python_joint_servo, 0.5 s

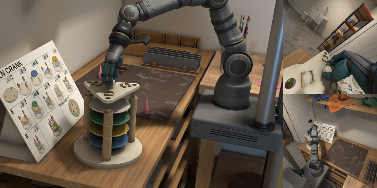R joints -12 20 28 91 31 45 -64, 407 363 1105, 1 10 -99, 12 99 11, 18, tips 13 24 104, 18 54 105, 4 55 105. Torso joints 588. Base. Camera -5 1542 1589, 24 -89 -39, -96 -28 6
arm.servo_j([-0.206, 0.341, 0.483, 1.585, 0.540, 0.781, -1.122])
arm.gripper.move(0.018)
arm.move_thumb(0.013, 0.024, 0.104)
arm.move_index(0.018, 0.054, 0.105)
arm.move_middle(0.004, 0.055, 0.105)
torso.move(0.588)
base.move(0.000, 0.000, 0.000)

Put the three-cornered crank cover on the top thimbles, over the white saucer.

arm.servo_j([-0.201, 0.374, 0.495, 1.634, 0.544, 0.720, -1.196])
arm.gripper.move(0.003)
arm.move_thumb(0.014, 0.042, 0.098)
arm.move_index(0.017, 0.043, 0.101)
arm.move_middle(0.004, 0.049, 0.102)
